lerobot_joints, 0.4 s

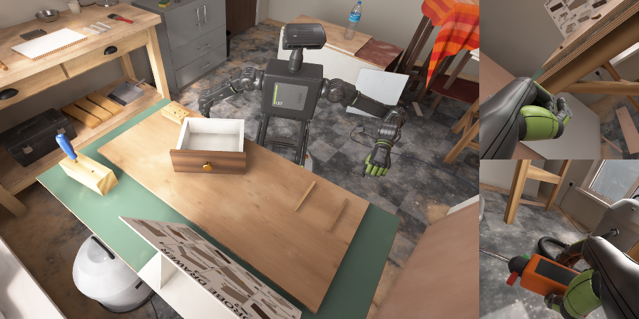R joints -7 58 -100 54 73 74 14, 85 -427 260, 28 31 -91, 93 16 34, 36, tips 15 21 124, 24 72 126, 6 72 125, -10 43 56, -22 42 51. L joints 4 74 11 119 67 -45 15, 499 359 766, 49 -12 -86, -83 23 -51, 0, tips 35 -65 102, 21 -42 64, 5 -40 64, -10 -37 59, -22 -38 54. Torso joints 105. Base. Camera 1245 -4 1594, -65 -14 -74, -22 97 1
{"right_j1.pos": -7.5, "right_j2.pos": 57.8, "right_j3.pos": -99.6, "right_j4.pos": 54.2, "right_j5.pos": 73.0, "right_j6.pos": 74.2, "right_j7.pos": 13.8, "right_grip.pos": 37, "right_thumb_x.pos": 14.7, "right_thumb_y.pos": 21.4, "right_thumb_z.pos": 123.9, "right_index_x.pos": 24.1, "right_index_y.pos": 72.0, "right_index_z.pos": 125.6, "right_middle_x.pos": 6.1, "right_middle_y.pos": 71.9, "right_middle_z.pos": 125.2, "right_ring_x.pos": -10.5, "right_ring_y.pos": 43.1, "right_ring_z.pos": 55.8, "right_little_x.pos": -22.0, "right_little_y.pos": 42.0, "right_little_z.pos": 50.7, "left_j1.pos": 4.2, "left_j2.pos": 73.8, "left_j3.pos": 10.8, "left_j4.pos": 118.5, "left_j5.pos": 67.3, "left_j6.pos": -44.6, "left_j7.pos": 14.7, "left_grip.pos": 0, "left_thumb_x.pos": 34.7, "left_thumb_y.pos": -64.8, "left_thumb_z.pos": 102.5, "left_index_x.pos": 20.6, "left_index_y.pos": -41.7, "left_index_z.pos": 63.9, "left_middle_x.pos": 5.2, "left_middle_y.pos": -40.2, "left_middle_z.pos": 63.9, "left_ring_x.pos": -9.9, "left_ring_y.pos": -37.3, "left_ring_z.pos": 58.8, "left_little_x.pos": -21.9, "left_little_y.pos": -37.5, "left_little_z.pos": 54.2, "t1.pos": 105.0, "forward.pos": 0.0, "left.pos": 0.0, "turn_left.pos": 0.0}

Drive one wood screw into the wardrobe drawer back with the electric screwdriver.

{"right_j1.pos": -7.4, "right_j2.pos": 57.9, "right_j3.pos": -99.4, "right_j4.pos": 54.9, "right_j5.pos": 73.1, "right_j6.pos": 73.9, "right_j7.pos": 13.2, "right_grip.pos": 21, "right_thumb_x.pos": 20.5, "right_thumb_y.pos": 66.4, "right_thumb_z.pos": 103.0, "right_index_x.pos": 21.3, "right_index_y.pos": 48.2, "right_index_z.pos": 117.7, "right_middle_x.pos": 4.6, "right_middle_y.pos": 50.0, "right_middle_z.pos": 116.2, "right_ring_x.pos": -10.2, "right_ring_y.pos": 42.8, "right_ring_z.pos": 55.7, "right_little_x.pos": -21.5, "right_little_y.pos": 41.6, "right_little_z.pos": 50.9, "left_j1.pos": 4.1, "left_j2.pos": 73.8, "left_j3.pos": 10.8, "left_j4.pos": 118.5, "left_j5.pos": 67.3, "left_j6.pos": -44.5, "left_j7.pos": 14.7, "left_grip.pos": 0, "left_thumb_x.pos": 34.2, "left_thumb_y.pos": -65.1, "left_thumb_z.pos": 102.3, "left_index_x.pos": 20.6, "left_index_y.pos": -41.7, "left_index_z.pos": 63.9, "left_middle_x.pos": 5.2, "left_middle_y.pos": -40.2, "left_middle_z.pos": 63.9, "left_ring_x.pos": -9.9, "left_ring_y.pos": -37.2, "left_ring_z.pos": 58.7, "left_little_x.pos": -21.6, "left_little_y.pos": -37.5, "left_little_z.pos": 54.2, "t1.pos": 105.1, "forward.pos": -0.1, "left.pos": 0.0, "turn_left.pos": 0.0}
